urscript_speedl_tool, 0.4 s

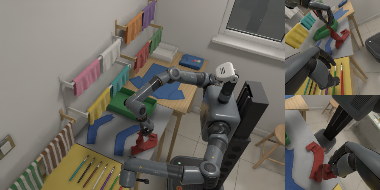R 79 1149 902, -30 95 2, 95 30 -1, 0, tips 15 46 121, 24 54 125, 6 57 125, -13 50 121. L 8 1181 611, -1 100 0, 7 0 -100, 35, tips 17 -22 123, 26 -73 124, 6 -73 124, -15 -73 121. Base. Camera 1346, 5 68 73, 100 -7 0

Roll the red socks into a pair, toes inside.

speedl(in_tool([0.018, 0.034, 0.009, -0.11, -0.21, -0.62]), a=5) # right
rq_move(255) # right
set_thumb([0.000, 0.000, 0.000]) # right
set_index([0.000, 0.000, 0.000]) # right
set_middle([0.000, 0.000, 0.000]) # right
set_ring([0.000, 0.000, 0.000]) # right
speedl(in_tool([0.000, 0.000, 0.000, 0.00, 0.00, 0.00]), a=5) # left
rq_move(163) # left
set_thumb([0.000, 0.000, 0.000]) # left
set_index([0.000, 0.000, 0.000]) # left
set_middle([0.000, 0.000, 0.000]) # left
set_ring([0.000, 0.000, 0.000]) # left
set_base([0.000, 0.000, 0.000])
